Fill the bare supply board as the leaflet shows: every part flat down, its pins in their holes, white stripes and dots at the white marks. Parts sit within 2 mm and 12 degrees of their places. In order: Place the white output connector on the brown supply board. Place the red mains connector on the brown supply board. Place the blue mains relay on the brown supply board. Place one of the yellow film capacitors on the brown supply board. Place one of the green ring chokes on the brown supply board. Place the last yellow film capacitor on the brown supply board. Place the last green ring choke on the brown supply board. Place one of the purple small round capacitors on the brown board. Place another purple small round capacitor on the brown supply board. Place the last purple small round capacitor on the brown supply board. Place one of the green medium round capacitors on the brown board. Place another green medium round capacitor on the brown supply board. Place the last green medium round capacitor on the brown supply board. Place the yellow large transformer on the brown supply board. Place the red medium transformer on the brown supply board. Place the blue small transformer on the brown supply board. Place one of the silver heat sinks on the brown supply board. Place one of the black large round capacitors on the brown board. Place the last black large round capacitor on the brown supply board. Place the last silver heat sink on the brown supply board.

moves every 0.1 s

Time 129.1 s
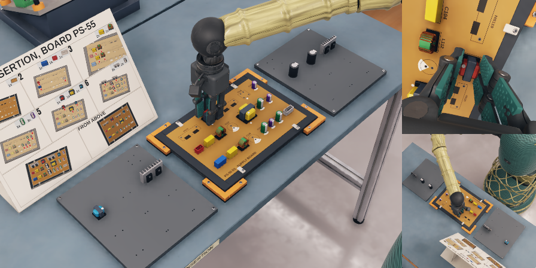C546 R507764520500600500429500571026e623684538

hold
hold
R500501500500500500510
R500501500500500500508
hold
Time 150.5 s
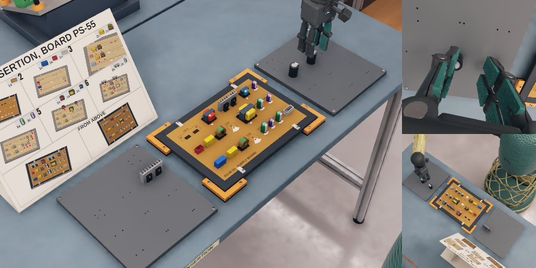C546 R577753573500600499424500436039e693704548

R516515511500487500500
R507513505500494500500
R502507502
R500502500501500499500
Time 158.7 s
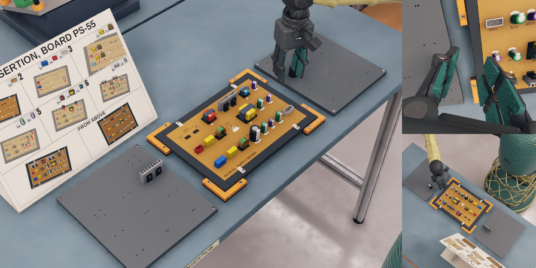C546 R558751547500600499408500461039e677696549

R523504539501471500500
R520505534501474500500e518515502
R514510524501480500500e511516503
R509516516501487500500
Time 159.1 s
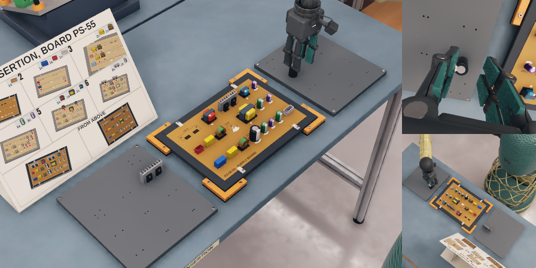C546 R566755560500600500427500431039e685703550

R504513508501494499500
R501506502
R499502499500500500500
hold
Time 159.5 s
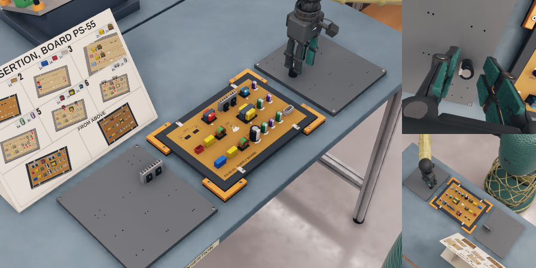C546 R566757562500600500429500429039e686705550

hold
hold
hold
hold
R500508499
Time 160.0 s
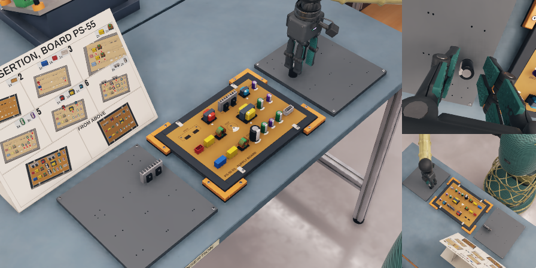C546 R566758562500600500429500429039e686705550

R499515499
R499515500
R500509500
R500504499
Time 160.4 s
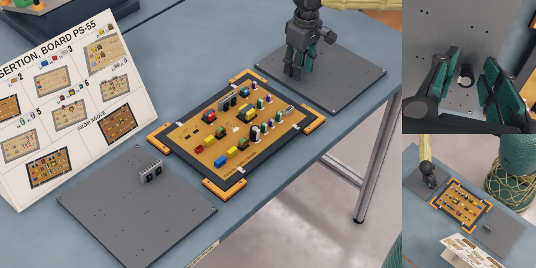C546 R566763562500600500429500429039e686707550

hold
hold
R500499500500500500461
hold
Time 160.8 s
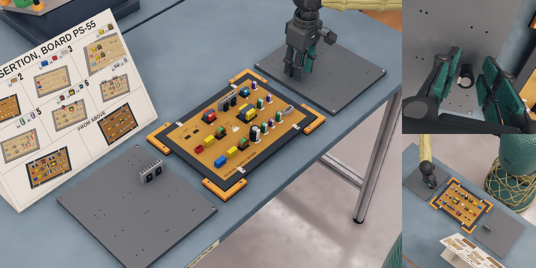C546 R566763562500600500429500429027e686707550

hold
hold
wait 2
R500494499
R499487498
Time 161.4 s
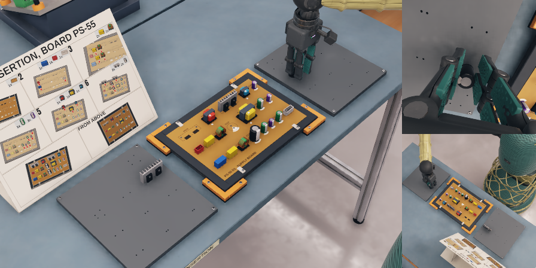C546 R566763562500600500429500429024e686706550

R495482494500504500500e495494499
R489482488500510500500e489493500
R481485480500517500500e481489500
R475488473500523500500
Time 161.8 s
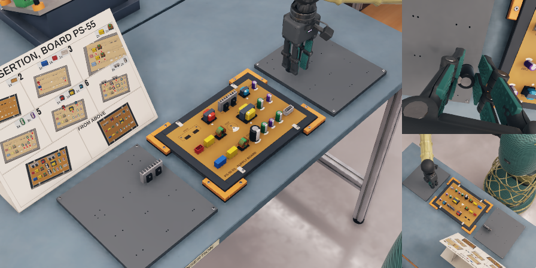C546 R562755557500600500419500441024e682703550

R469490467500528500500
R465490464500532500500e466480497
R465490463500533500500e464481496
R465491463500532500500e464480494
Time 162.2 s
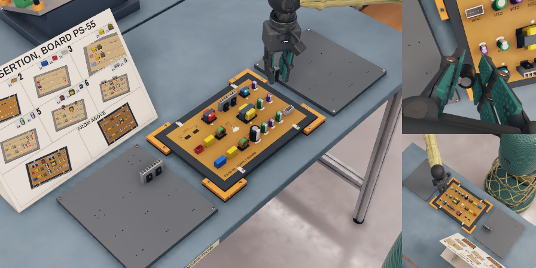C546 R548751541501600500401501484024e667694548

R465494463500532501500e464481492
R465498462500533501500e463482491
R465500462500533500500e462481489
R465499463499533500500e462482488
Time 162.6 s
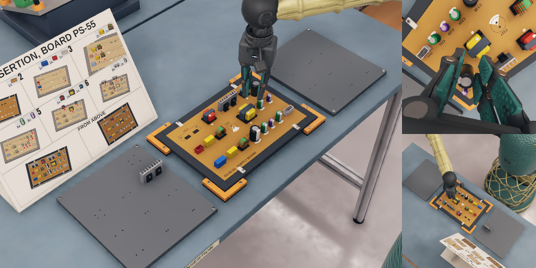C546 R532750525501600500406501533024e650685544

R468500466500530501500e465484487
R473503471500526501500e470486488
R480514478500520501500e476495493
R486525486500513501500e482503498
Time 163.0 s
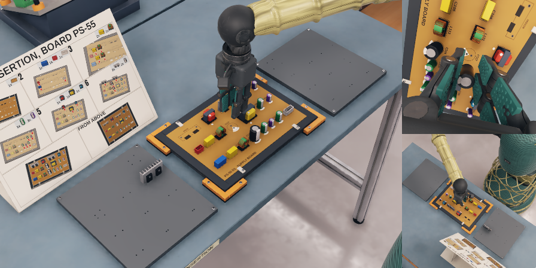C546 R520752512501600501426500567024e636679539

R493522494499506500500e490507501
R499511499
R501504500
hold
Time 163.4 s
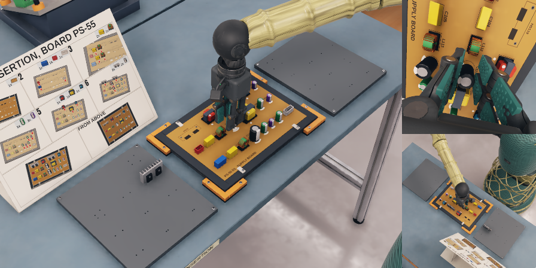C546 R519759510501600500430501571024e633681540

hold
hold
R500501499
R499503499
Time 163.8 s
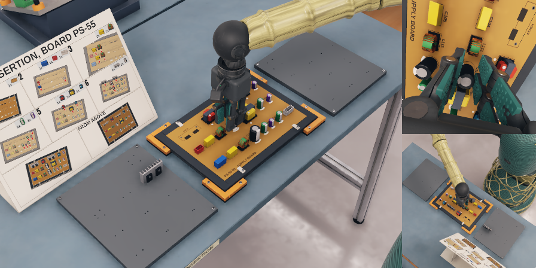C546 R519760510501600500429501571024e633682540

R499503500
R500502500
R501501500
hold
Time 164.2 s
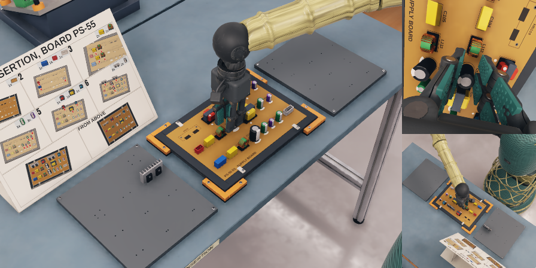C546 R519760510501600500429501571024e633682540

hold
R500501499
R500503499
R500505499
R500503500500500500500
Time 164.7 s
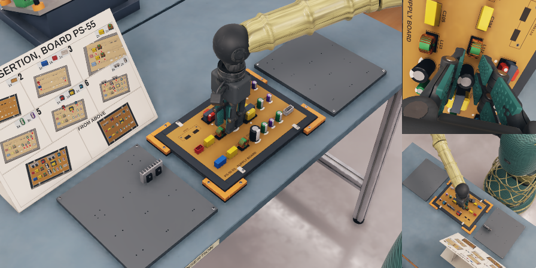C546 R519762510501600500429500571024e633682540

R500501500
hold
hold
R500501500500500500510
R500501500500500500509
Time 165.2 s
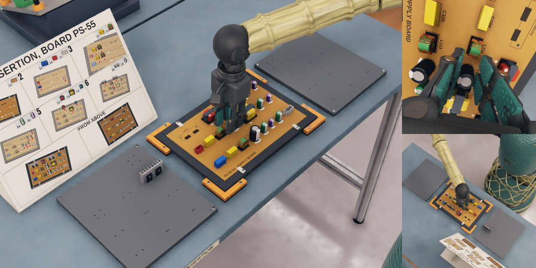C546 R519762510500600500429500571033e633682540

hold
hold
hold
hold
R500496499
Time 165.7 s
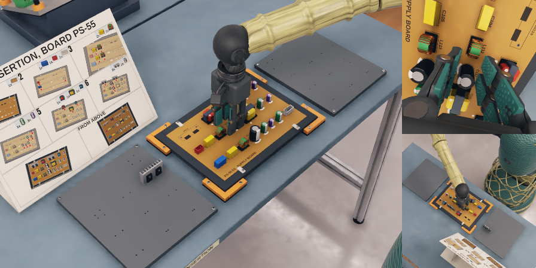C546 R519762510500600500429500571033e633682540

R500491499
R500485499
R498481499e501494497
R493479495e495494495
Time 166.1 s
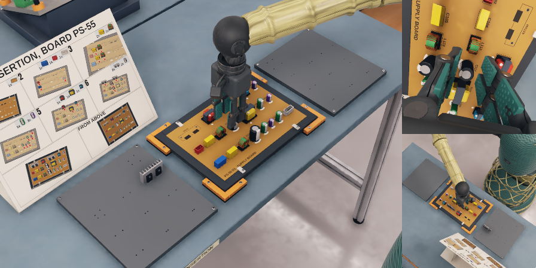C546 R518755510500600500429500571033e634680539

R485481488e486492492
R475487479e473493488
R465494473500500500497e463495485
R457498467500500500497e454497481
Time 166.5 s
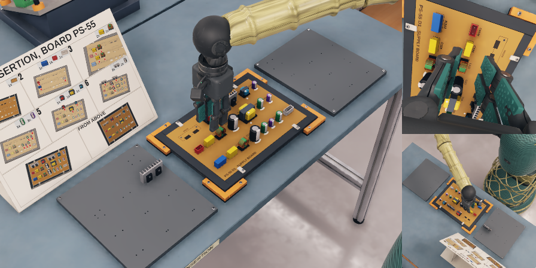C546 R506750500501600500429501571030e623677534

R453499464e450499478
R452502462e449501475
R453505462e450503474
R457507465e455505475
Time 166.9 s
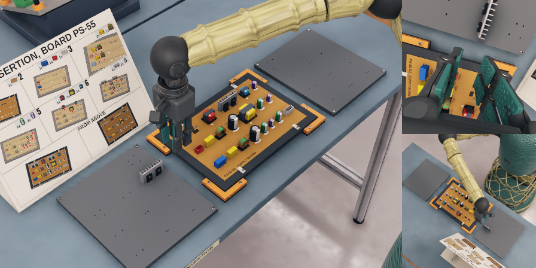C546 R485751484501600500429501571030e600677523

R462508470e461507477
R472513478e471509483
R481517486e480510490
R491514494
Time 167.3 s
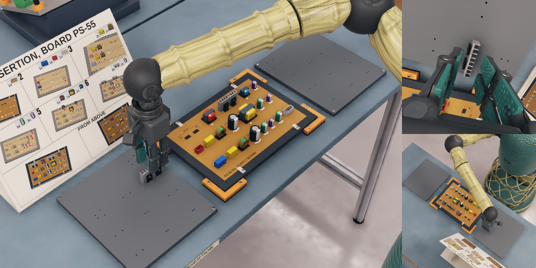C546 R474757475501600500429501571030e586681515

R497507498
hold
R501500500
hold
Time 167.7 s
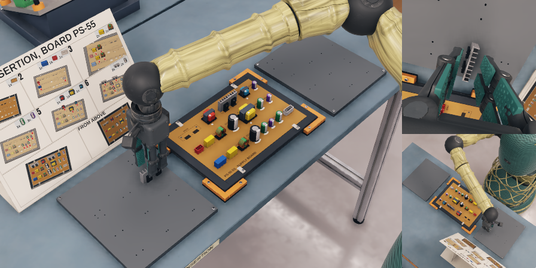C546 R474758475501600500429500571030e585682515

hold
R500508500
R500516499
R500516500
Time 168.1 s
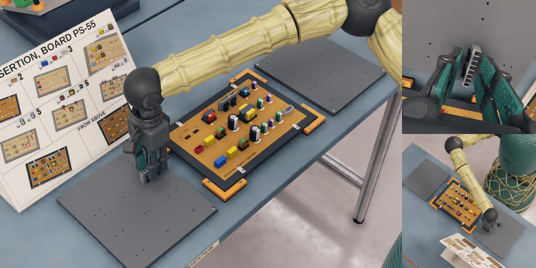C546 R474763475501600500429500571030e585683515

R500511500
R500505500
hold
R500500500500500500470
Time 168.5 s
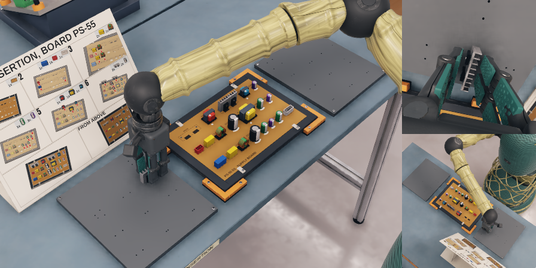C546 R474765475500600500429500571030e584684515

Re500503502
hold
hold
hold
hold
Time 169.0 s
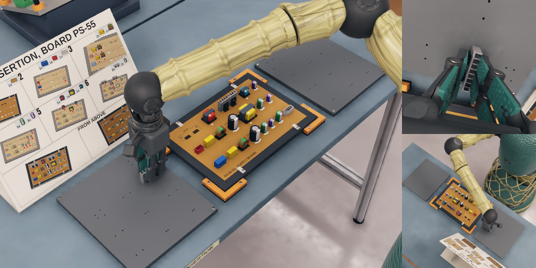C546 R474765475500600500429500571015e584685516

R500494500
R501487501
R506481509
R513479520e518492510
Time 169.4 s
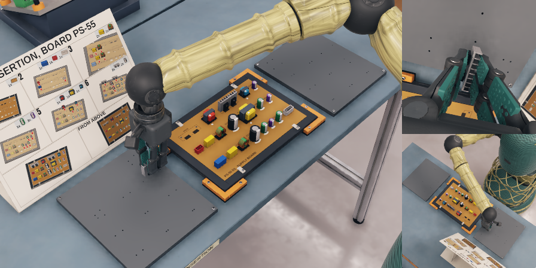C546 R475759478500600500429500571015e586682516

R523481535e530495520
R531487547e538497525
R534495551e540501527
R532501550e537504525
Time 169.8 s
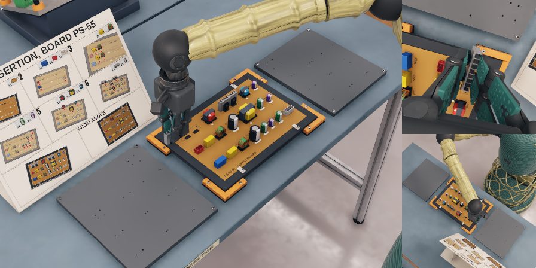C546 R489754498500600500429500571015e602681526

R525510539e528506519
R517516525e517508513
R507513511
R501506504
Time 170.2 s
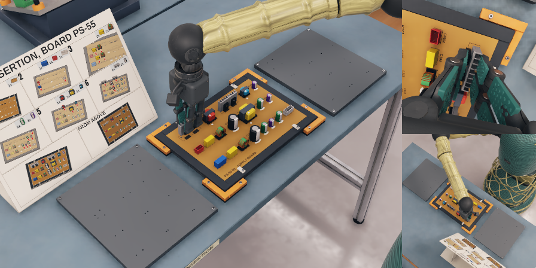C546 R495760508500600500429500571015e611684533

R500502500
hold
hold
hold
R500502499
